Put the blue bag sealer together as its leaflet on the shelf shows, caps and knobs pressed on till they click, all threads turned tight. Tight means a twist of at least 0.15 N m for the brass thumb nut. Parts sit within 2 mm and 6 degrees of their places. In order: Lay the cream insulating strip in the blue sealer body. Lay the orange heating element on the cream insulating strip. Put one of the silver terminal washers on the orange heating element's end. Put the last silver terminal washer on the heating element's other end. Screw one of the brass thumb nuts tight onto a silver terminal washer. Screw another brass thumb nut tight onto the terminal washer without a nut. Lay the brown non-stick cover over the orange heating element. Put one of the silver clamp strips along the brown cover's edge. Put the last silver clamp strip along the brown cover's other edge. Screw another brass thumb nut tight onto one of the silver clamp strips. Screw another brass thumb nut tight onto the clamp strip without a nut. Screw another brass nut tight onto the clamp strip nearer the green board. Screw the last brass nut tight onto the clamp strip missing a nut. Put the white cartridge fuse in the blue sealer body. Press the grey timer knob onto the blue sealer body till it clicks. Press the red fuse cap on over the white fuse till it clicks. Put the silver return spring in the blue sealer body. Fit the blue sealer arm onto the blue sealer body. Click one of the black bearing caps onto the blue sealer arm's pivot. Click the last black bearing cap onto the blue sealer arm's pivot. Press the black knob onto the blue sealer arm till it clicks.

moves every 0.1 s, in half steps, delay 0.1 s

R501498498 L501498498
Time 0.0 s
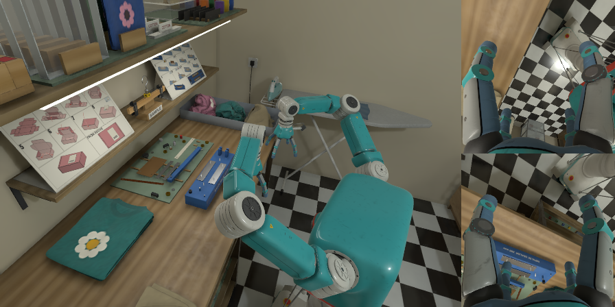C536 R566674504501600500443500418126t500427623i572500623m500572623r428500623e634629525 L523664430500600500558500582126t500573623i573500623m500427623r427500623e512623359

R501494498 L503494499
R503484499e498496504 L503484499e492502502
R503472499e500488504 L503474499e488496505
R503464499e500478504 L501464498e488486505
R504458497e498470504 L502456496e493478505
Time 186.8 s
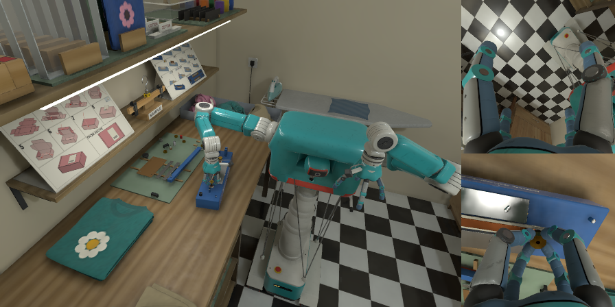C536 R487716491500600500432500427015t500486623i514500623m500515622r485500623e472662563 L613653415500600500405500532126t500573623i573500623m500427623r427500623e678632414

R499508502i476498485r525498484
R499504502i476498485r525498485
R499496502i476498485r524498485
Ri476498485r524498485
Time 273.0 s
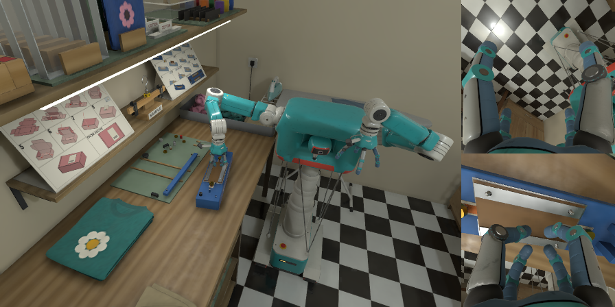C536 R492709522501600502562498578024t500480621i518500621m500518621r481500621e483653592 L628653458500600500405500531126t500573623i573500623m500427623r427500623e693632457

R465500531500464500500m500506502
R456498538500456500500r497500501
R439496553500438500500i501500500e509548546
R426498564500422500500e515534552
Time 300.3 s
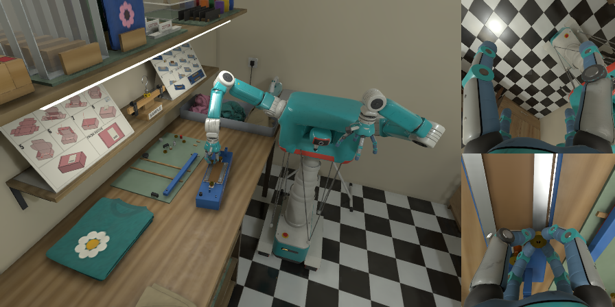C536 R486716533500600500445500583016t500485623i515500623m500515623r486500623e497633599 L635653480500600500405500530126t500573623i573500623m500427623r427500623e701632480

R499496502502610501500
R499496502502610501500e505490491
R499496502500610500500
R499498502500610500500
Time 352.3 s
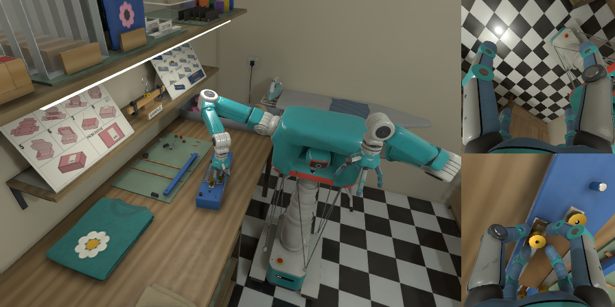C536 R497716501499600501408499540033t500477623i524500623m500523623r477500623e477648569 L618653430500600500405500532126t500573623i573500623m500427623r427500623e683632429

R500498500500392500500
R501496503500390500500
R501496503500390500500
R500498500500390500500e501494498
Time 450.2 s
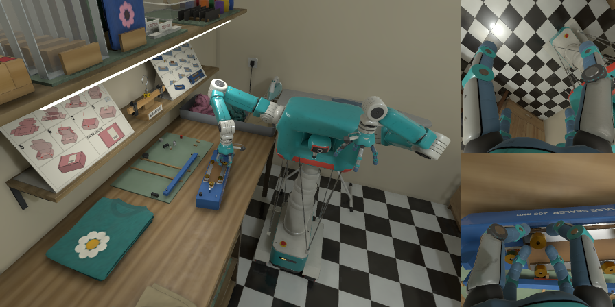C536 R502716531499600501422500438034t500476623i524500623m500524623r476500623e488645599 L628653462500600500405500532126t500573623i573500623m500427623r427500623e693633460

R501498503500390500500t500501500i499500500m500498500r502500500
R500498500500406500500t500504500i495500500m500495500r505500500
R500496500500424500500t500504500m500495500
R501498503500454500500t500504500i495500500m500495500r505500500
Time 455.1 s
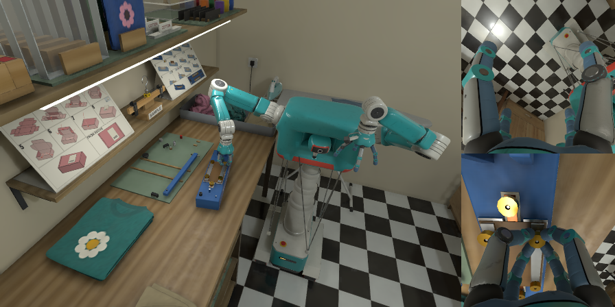C536 R503716531500600500562500421015t500484622i514500622m500513623r485500623e488644600 L628653462500600500405500532126t500573623i573500623m500427623r427500623e693633460

hold
Rt500512494i483499490m500483490r518499490
Rt500504498i494500497m500494497r506500497
Rt500499500i501500500m500501500r499500500
R501498503t500498500i502500500m500502500r498500500
Rt500497500i503500500m500503500r497500500
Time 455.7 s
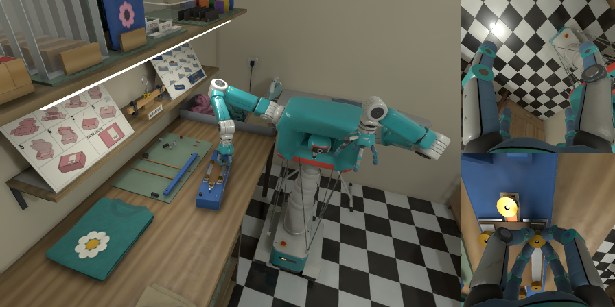C536 R503716531500600500561500420018t500483623i515500623m500514623r484500623e488644599 L628653462500600500405500532126t500573623i573500623m500427623r427500623e693633460

Rt500496500i503500500m500504500r496500500
Rt500495500i506500500m500507500r495500500
Rt500497500
Rm500504500
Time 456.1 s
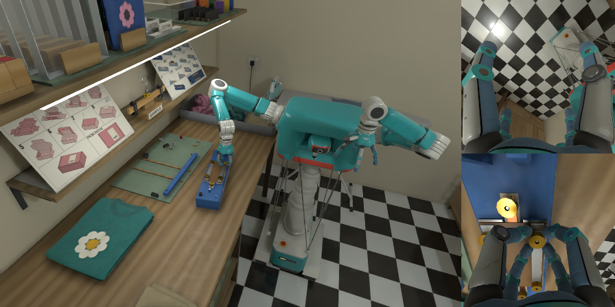C536 R503716531500600500560500420026t500479623i518500623m500519623r480500623e488645600 L628653462500600500405500532126t500573623i573500623m500427623r427500623e693633460

hold
hold
hold
R500490500t500498500i502500500m500502500r498500499
R500482500
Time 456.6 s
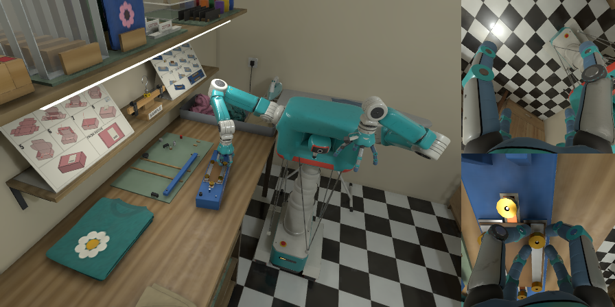C536 R503716531500600500560500420031t500478623i522500623m500522623r477500624e488645600 L628653462500600500405500532126t500573623i573500623m500427623r427500623e693633460

R502476501r499500500
R496472503t500504500i497500500m500496500r504500500
R467480507
R435490510t500504500i496500500m500495500r505500500
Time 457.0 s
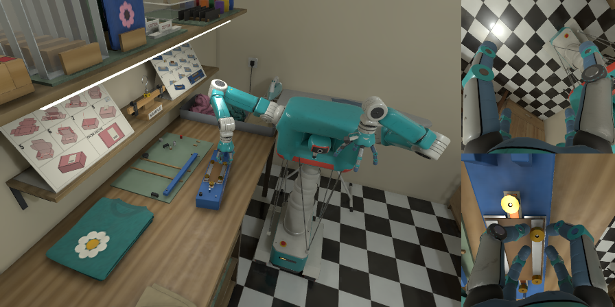C536 R502712531500600500560500420034t500476623i523500623m500524623r476500623e488646601 L628653462500600500405500532126t500573623i573500623m500427623r427500623e693633460

R412494515t500504500i496500500m500495500r505500500
R402494517t500502500i498500500m500498500r502500500
R399494517t500509496i487500494m500486494r514500494
R399494517t500501500i498500500m500499500r501500500e501494498
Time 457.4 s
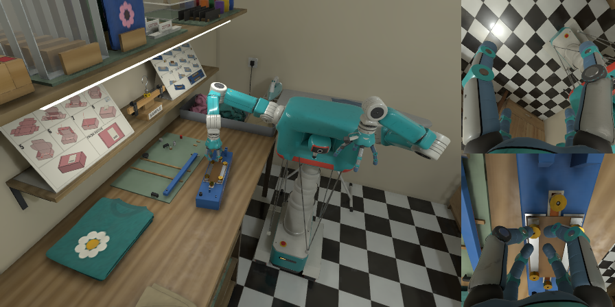C536 R485711533501600500560499420023t500482623i519500623m500518623r482500623e488651606 L628653462500600500405500532126t500573623i573500623m500427623r427500623e693633460

R399496517t500507497i489500495m500488495r512500495e501482489
R400496516t500497502i504500503m500505503r495500503e500478479
R400494516t500505498i493500497m500492496r508500496e499474470
R402494517502500501500t500496502i506500503m500507503r493500503
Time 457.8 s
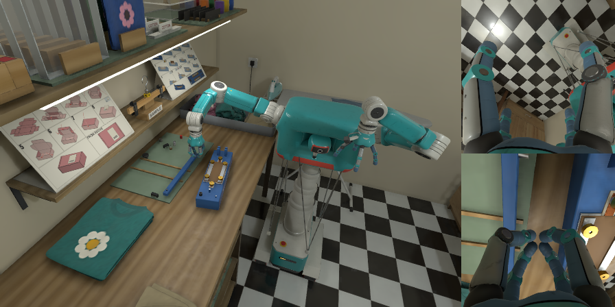C536 R462710536501600500560499420009t500487621i511500620m500510620r490500620e488649604 L628653462500600500405500532126t500573623i573500623m500427623r427500623e693633460

R413494513
R427494512m500507503r493500503
R447494509
R465496506
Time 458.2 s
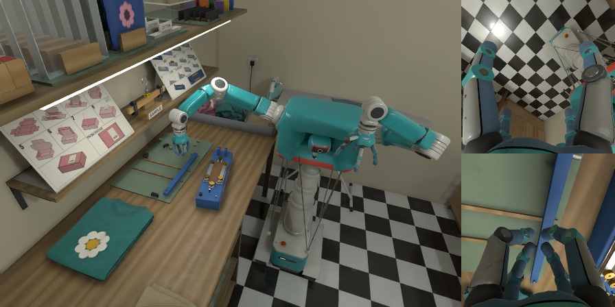C536 R443709539502600500560499420018t500484623i516500622m500515623r485500623e489640592 L628653462500600500405500532126t500573623i573500623m500427623r427500623e693633460

R485496503
hold
hold
R501498503
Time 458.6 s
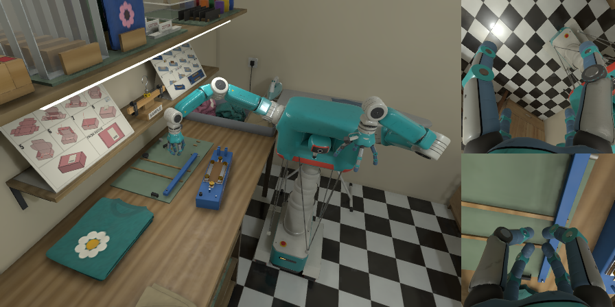C536 R438709540501600500560499420020t500483623i517500623m500516623r484500623e489638588 L628653462500600500405500532126t500573623i573500623m500427623r427500623e693633460

B501500500
B509500500
R500498500 B522500500
B529500500
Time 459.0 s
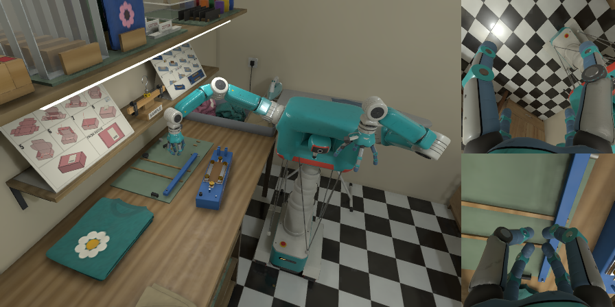C536 R438709539501600500560499420020t500483623i517500623m500516623r484500623e489638586 L628653461500600500405500532126t500573623i573500623m500427623r427500623e692633459

B525500500
B513500500
hold
hold
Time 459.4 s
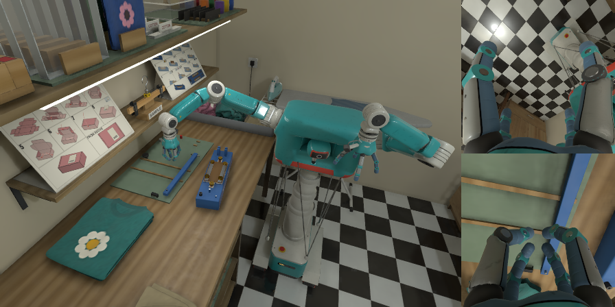C536 R434709528501600501560500420020t500483623i517500623m500516623r484500623e486638577 L624654450500600501405500532126t500573623i573500623m500427623r427500623e689633450

hold
hold
hold
hold
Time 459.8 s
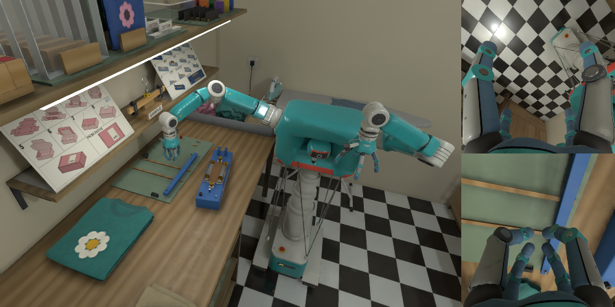C536 R434709528501600500560500420020t500483623i517500623m500516623r484500623e485638577 L624653451500600500405500532126t500573623i573500623m500427623r427500623e689633449

hold
hold
hold
R495506522
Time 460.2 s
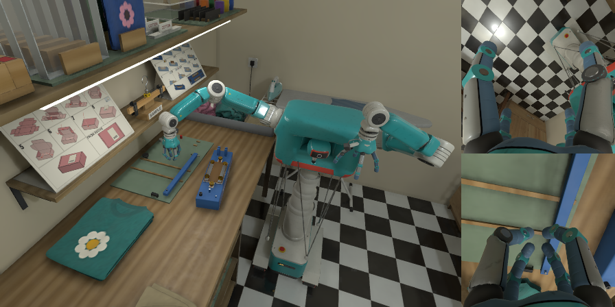C536 R434709529501600500560500420020t500483623i517500623m500516623r484500623e485638577 L624653451500600500405500532126t500573623i573500623m500427623r427500623e689633449

R488514546
R481520572
R477522588501500503500
R479516591504500509500e499576593
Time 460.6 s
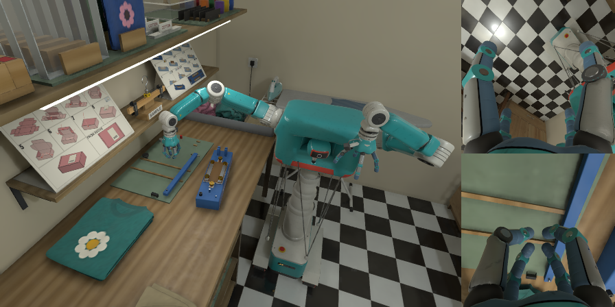C536 R433711535501600500560499420020t500483623i517500623m500516623r484500623e485642584 L624653451500600500405500532126t500573623i573500623m500427623r427500623e689633450

R478506589507500520500e510570590
R476498592510500528500
R476496594511500529500e527552579
R476496594510500528500e529556571
